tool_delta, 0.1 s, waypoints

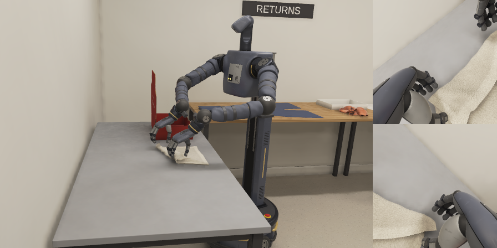R -119 540 1697, -9 100 -3, -94 -9 -33, 56, tips 15 12 125, 21 82 125, 4 83 126, -12 77 122, -28 81 110. L -20 542 1506, -5 100 6, 99 4 16, 52, tips 15 -13 124, 21 -80 125, 4 -80 126, -15 -81 123, -28 -83 110. Base. Camera 586, 1 25 97, 100 -3 0

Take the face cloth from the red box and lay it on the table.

R503491485500500499504t499498500i500501500m501500500r499506499l500502499 L499507485500500500506t500503500i500498500m500498500r502498498l500498499 B500500500
